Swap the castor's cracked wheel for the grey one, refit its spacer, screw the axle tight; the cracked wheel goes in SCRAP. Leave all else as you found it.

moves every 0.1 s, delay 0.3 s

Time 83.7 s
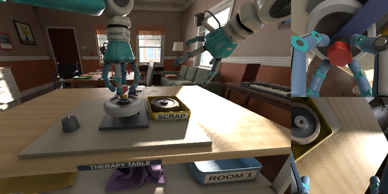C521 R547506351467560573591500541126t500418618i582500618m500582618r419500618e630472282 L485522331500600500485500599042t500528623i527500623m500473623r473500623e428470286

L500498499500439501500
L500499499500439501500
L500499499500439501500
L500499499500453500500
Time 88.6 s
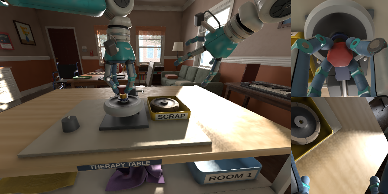C521 R547506351467560573591500541126t500418618i582500618m500582618r419500618e630472282 L485522331500600500433500426029t500522624i521500623m500479623r478500623e428472286

L500499499500439501500m500497500
L500498499500439501500t500502500
L501498499500439501500i501500500
L501498499500439501500e499503499
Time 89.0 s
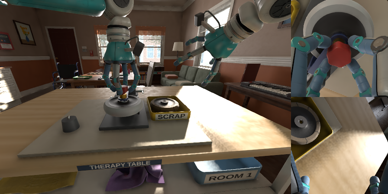C521 R547506351467560573591500541126t500418618i582500618m500582618r419500618e630472282 L485523331500600500505500400038t500526623i525500623m500475623r474500623e428471286

L500499499500439501500
L500499499500440501500
L500499499500440501500
L500498499500440501500
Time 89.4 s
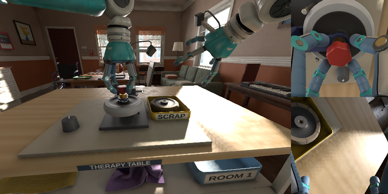C521 R544510353468560573592500540126t500418618i582500618m500582618r419500618e626475282 L482526334499600500580500440041t500528623i527500623m500473623r473500623e424475290

L500498499500439501500
L500498499500439501500
L500499499500440501500
L500499499500440501500
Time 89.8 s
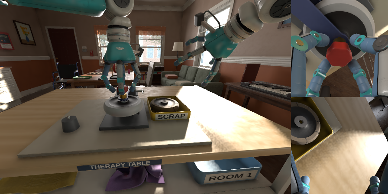C521 R547506351467560573591500541126t500418618i582500618m500582618r419500618e630472282 L485523331500600500597501525041t500528623i527500623m500473623r473500623e428471286

L500498499500439501500
L500498499500439501500
L500499499500439501500
L500499499500440501500
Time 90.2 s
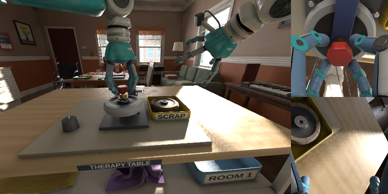C521 R547506351467560573591500541126t500418618i582500618m500582618r419500618e630472282 L485523331500600500541500591041t500528623i527500623m500473623r473500623e428470286

L500498499500440501500
L500498499500439501500
L500498499500439501500
L500499499499439501500
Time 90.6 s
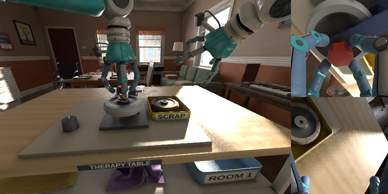C521 R547506351467560573591500541126t500418618i582500618m500582618r419500618e630472282 L485523331500600500455500589041t500528623i527500623m500473623r473500623e428470286

L500499499499439501500
L501499499500443501500e501502501
L501498500500464501500
L500498499500487500500
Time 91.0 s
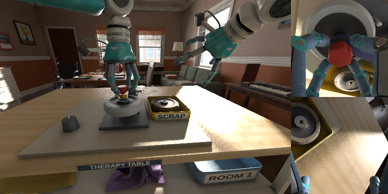C521 R547506351467560573591500541126t500418618i582500618m500582618r419500618e630472282 L485523331500600500402500520041t500528623i527500623m500473623r473500623e428468286

hold
L500499499
Lt500495500i496500500m500504500r504500500
L500499499500503500500m500505500
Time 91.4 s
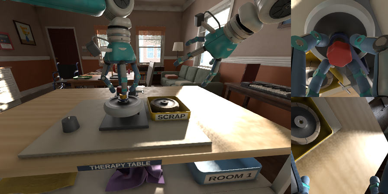C521 R544510353468560573592500540126t500418618i582500618m500582618r419500618e626475282 L482526334500600500405500468041t500528623i527500623m500473623r473500623e424473290

L500499499500507500500t500495500i495500500r504500500
L500499499500512500500t500495500i495500500m500505500r505500500
L500498499500519500500t500495500i495500500m500505500
L500498499500535500500t500499500i495500500m500501500r505500500
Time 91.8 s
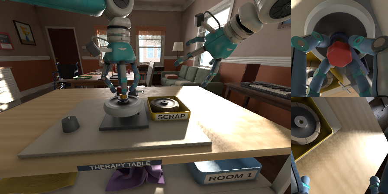C521 R547506351467560573591500541126t500418618i582500618m500582618r419500618e630472282 L485523331500600500405500468036t500524623i525500623m500475623r475500623e428469286

L500499499500550499500t500495498i494500498m500507497r506500498
L500499499500557499500t500488494i484500492m500517492r516500492
L500499499501560499500t500482490i476500486m500525486r524500486
L501498499501560499500t500482490i475500485m500526485r525500485
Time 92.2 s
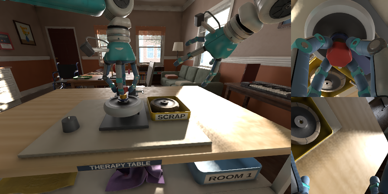C521 R544510353468560573592500540126t500418618i582500618m500582618r419500618e626475282 L482526334500600500400500501030t500522624i522500624m500478624r478500624e424473290

L500498499500559499500i476500486r524500486
L500498499500560499500m500525486
L501498499500560499500
L500498498500560499500t500483491
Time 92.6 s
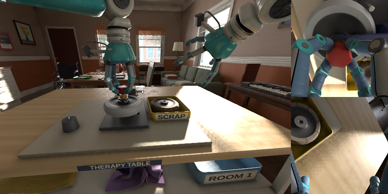C521 R547506351467560573591500541126t500418618i582500618m500582618r419500618e630472282 L485523331500600500433500575027t500520623i520500623m500479623r479500623e428470286

L500498498500560498500
L500498498500560498500
L500498498500559499500
L500498498500559499500
